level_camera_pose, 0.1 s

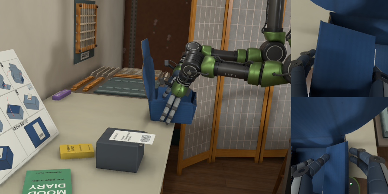R 104 351 1488, -53 84 -13, 2 17 99, 49, tips 0 -34 145, 12 32 146, -12 32 146. L 102 388 1296, -37 93 -2, 9 5 99, 120, tips 0 70 145, 12 -65 147, -12 -68 146. Base. Camera 1209, 1 24 97, 100 -6 0
R526588622447584487502517599049t500500500i500500500m500500500 L525597574463593498509505599120t500500500i500500500m500500500 B500500500

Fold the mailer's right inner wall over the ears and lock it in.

R526588622447584489503515599048t500500499i500498500m500497500 L526599574463593495509509599118t500498501
